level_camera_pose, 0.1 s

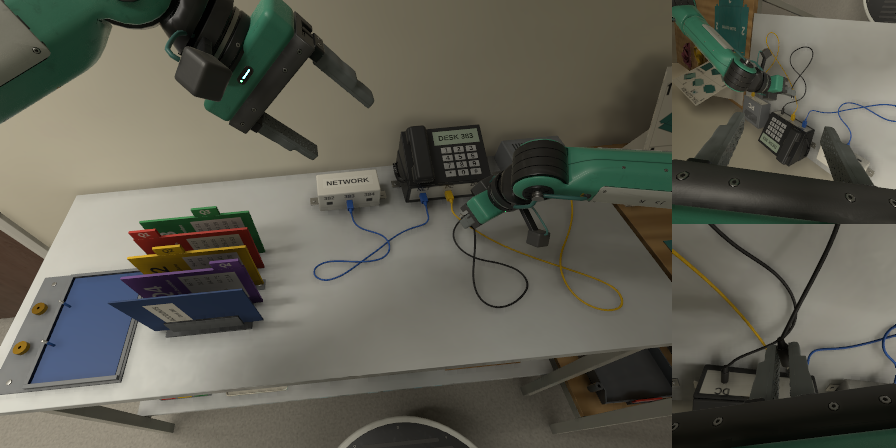R 255 565 416, -16 95 27, -87 -1 -49, 10. L -14 227 306, 70 71 6, -71 70 -7, 79. Base. Camera 643, -4 80 59, 100 5 0
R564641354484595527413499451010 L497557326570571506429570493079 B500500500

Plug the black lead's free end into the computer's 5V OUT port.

R579643359488595529407499463000
